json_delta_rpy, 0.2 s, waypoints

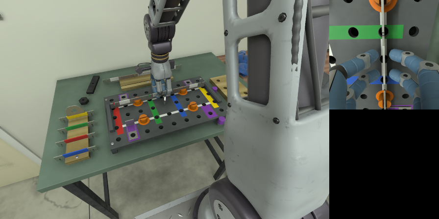R 765 9 38, 0 0 -100, 100 0 0, 16, tips 18 -16 146, 18 16 146, -18 16 146, -18 -16 146. Camera 300 163 461, 64 -23 -73, -34 -94 0

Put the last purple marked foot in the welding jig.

{"arm": {"position": {"x": 0.9, "y": -0.3, "z": 20.0}, "rotation": {"roll": 0.0, "pitch": 0.0, "yaw": -1.0}, "grip": 0.23, "thumb": {"thumb_x": 0.0, "thumb_y": -8.0, "thumb_z": 0.0}, "index": {"index_x": 0.0, "index_y": 8.0, "index_z": 0.0}, "middle": {"middle_x": 0.0, "middle_y": 8.0, "middle_z": 0.0}, "ring": {"ring_x": 0.0, "ring_y": -8.0, "ring_z": 0.0}}}
